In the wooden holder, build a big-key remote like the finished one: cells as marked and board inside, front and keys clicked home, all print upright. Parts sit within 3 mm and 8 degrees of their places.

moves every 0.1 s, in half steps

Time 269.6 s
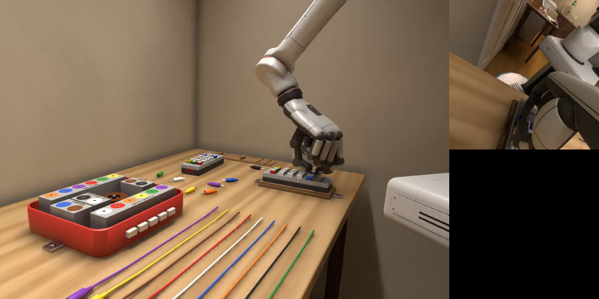C512 R558563456496600502580504440000t524549655i527578658m509564589r485561580l469560572e585429414

hold
hold
R502500500t501507497i500494497
Rt500499500i500499500
Ri500501500
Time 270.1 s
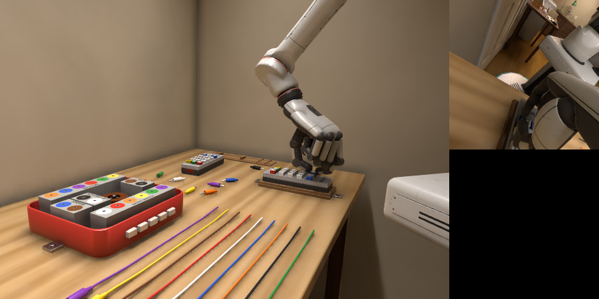C512 R558563456496600502580504440000t524549656i526578658m509564589r485561580l469560572e585429414

R502496498t500498500i500502500
R502490498500494498500t500497500i500503500
R500484500498486496500i499506500m500499506r500500504l501498504
R490488506498484494500t500501499i499505499m500498510r500498505l500498504
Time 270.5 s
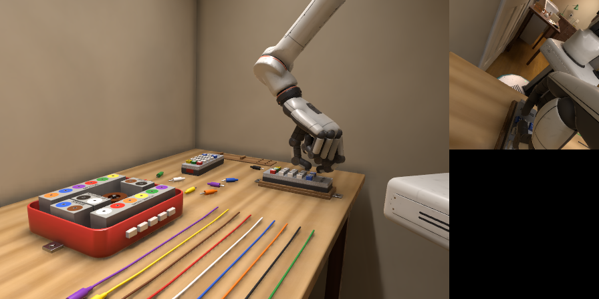C512 R558562455497600501582503443003t524547655i526580658m509564589r485561580l469560572e585429413

R482500512498486494500i499503499m500497511r500497510l501497508
R486522510500490496500m499500508l500499505
R496534504m499500503r500500505l500500504
R502506498t500501500m500500503r500500503l501500502
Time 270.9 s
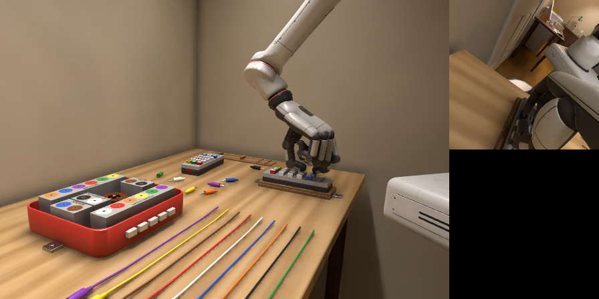C512 R555564458501600500587500451003t524549654i526584655m509561602r485558590l469557580e580433415

R500482494m500500503r500500503l501500502
R494480484i500500502l501500502
R490492476i500499500r500499502l501500502
R492518480m500501501
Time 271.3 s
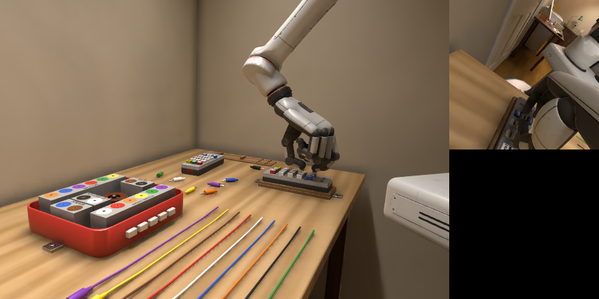C512 R553562455500600500587500451002t524549655i525585657m509561604r486557593l469557583e581431413

R498532490l501499501
R502506496l500499501
R500482494
R494480484
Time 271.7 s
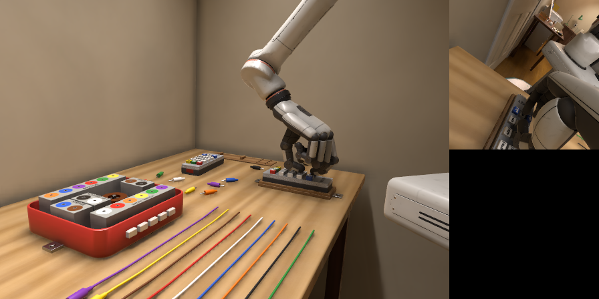C512 R553563453500600500587500451002t524549654i525584657m509562605r486557594l469556584e580431413

R488490476
R492518482
R498532492
R500506500
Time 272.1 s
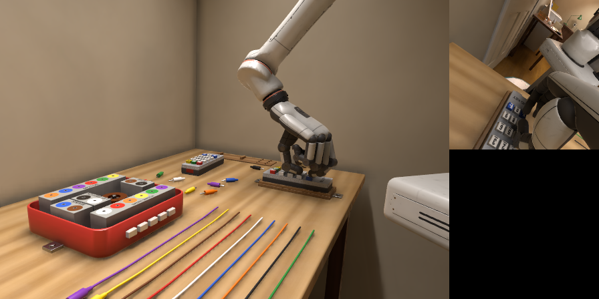C512 R551564450501600501587500451002t525549654i526584655m509562605r486557594l469556584e579432412

R496482504
R482480512
R472490518
R478520512
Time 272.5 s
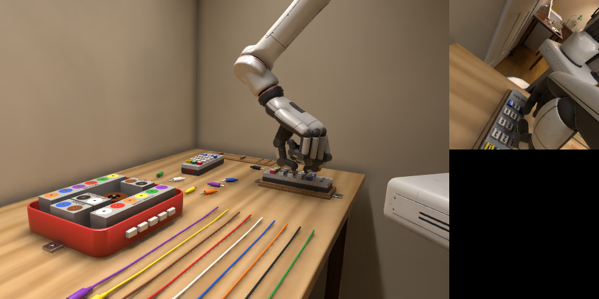C512 R547561452500600500587500451002t524549654i525584657m509562605r486557594l469556584e578433412

R492534506
R502506502
R504482506
R510480516
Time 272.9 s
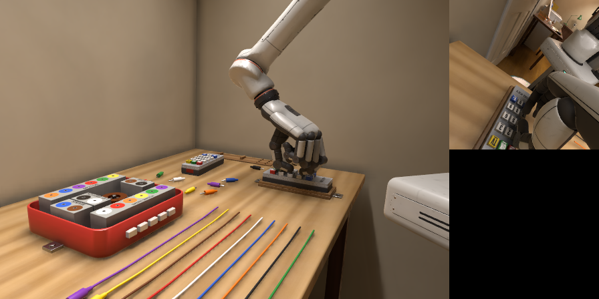C512 R546563453500600500587500451002t524549654i525584657m509562605r486557594l469556584e577434413

R516490524
R514518518
R506532506
R504506500
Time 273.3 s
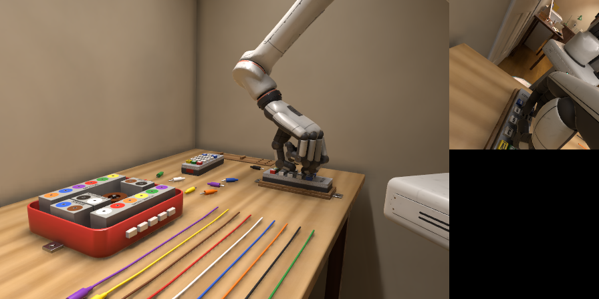C512 R548564457500600500587500450002t524549654i526584655m509562605r486557594l469556584e577435415

R504482504
R510480516
R516492522
R514518516
